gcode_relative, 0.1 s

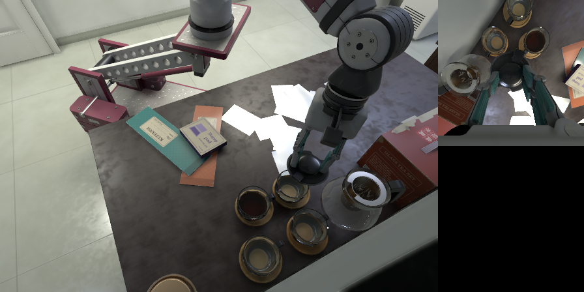R 732 -534 173, -1 -16 -99, -99 10 -1, 45. Camera 640 -847 608, -18 54 -82, 94 33 0

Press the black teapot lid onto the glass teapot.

G91 G1 X21.7 Y8.5 Z2.0 A-0.2 B0.2 C2.6 S35.1
